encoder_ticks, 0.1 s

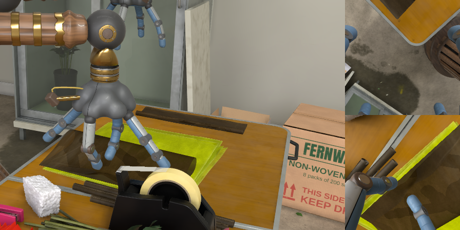R joints 56 42 -87 88 41 -90 -54, 656 -285 60, 0 0 -100, 11 99 0, 32, tips 0 -26 179, 146 0 158, 0 25 179, -146 0 158. L joints -68 38 95 125 -43 -114 41, 503 273 209, 0 0 -100, 0 -100 0, 195, tips 0 110 179, 110 0 179, 0 -110 179, -110 0 179. Torso joints 429. Camera 1036 -1176 525, -23 91 -35, 96 27 6
2689,2521,1059,3048,2518,1022,1435,32,0,-26,179,146,0,158,0,25,179,-146,0,158,1272,2486,3129,3471,1563,753,2518,195,0,110,179,110,0,179,0,-110,179,-110,0,179,429

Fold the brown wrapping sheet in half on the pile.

2697,2536,1069,3097,2536,977,1451,44,0,-33,179,146,0,158,0,32,179,-146,0,158,1271,2486,3129,3471,1563,753,2519,195,0,110,179,110,0,179,0,-110,179,-110,0,179,429
